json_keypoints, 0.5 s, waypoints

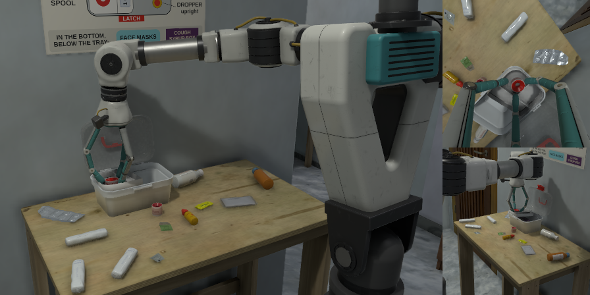R 604 215 90, 5 4 -100, 97 23 6, 40, tips 0 -27 200, 24 15 200, -22 11 199. Base. Camera -397 578 558, 78 -53 -35, -55 -83 3
{"arm": {"points": [598.2, 210.4, 210.0, 574.7, 208.1, 88.6, 633.2, 221.7, 91.9], "thumb": [0.0, -27.1, 200.5], "index": [24.4, 14.5, 200.2], "middle": [-21.6, 10.7, 198.5]}, "base": [0.0, 0.0, 0.000]}

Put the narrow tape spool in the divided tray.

{"arm": {"points": [601.6, 209.7, 207.9, 588.7, 209.3, 87.0, 626.2, 218.1, 89.1], "thumb": [0.0, -19.6, 198.5], "index": [15.8, 9.2, 197.7], "middle": [-15.1, 8.9, 197.7]}}
